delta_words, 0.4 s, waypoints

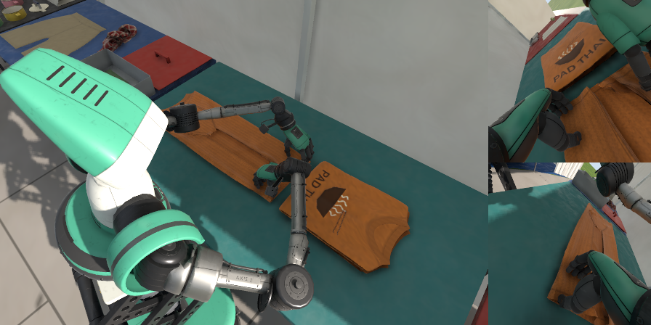R 35 883 598, 1 100 0, -73 1 68, 46, tips 15 16 124, 21 77 126, 4 77 125, -12 78 122, -28 80 109. L 154 883 739, 1 100 1, -75 0 67, 46, tips 15 -16 124, 21 -77 125, 4 -77 126, -13 -79 122, -27 -80 109. Base. Camera 902, -4 77 63, 100 5 0

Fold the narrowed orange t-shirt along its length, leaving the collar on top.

R down 4 tipaway 0t500500500i500501499m501501501r500500500l500500500 L down 4 away 1 tipaway 0 open 2t499501500i500499500m501499500r500500500 B500500500
